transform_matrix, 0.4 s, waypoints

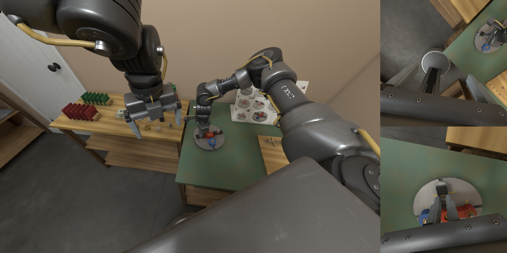R 528 -278 65, 0 0 -100, 99 -15 0, 13. L 384 -45 389, 0 0 -100, 0 -100 0, 110. Base. Camera 121 -31 677, 60 -26 -76, -40 -92 0
right matrix: 0.146 0.989 0.002 0.528 0.989 -0.146 0.002 -0.278 0.002 0.002 -1.000 0.065; gripper: 0.013
left matrix: 1.000 0.001 -0.001 0.384 0.001 -1.000 -0.001 -0.045 -0.001 0.001 -1.000 0.389; gripper: 0.110
base: 0.000 0.000 0.000

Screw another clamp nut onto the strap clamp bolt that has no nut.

right matrix: 0.651 0.759 0.002 0.528 0.759 -0.651 0.000 -0.279 0.001 0.002 -1.000 0.065; gripper: 0.011
left matrix: 1.000 0.000 0.000 0.384 0.000 -1.000 0.000 -0.045 0.000 0.000 -1.000 0.389
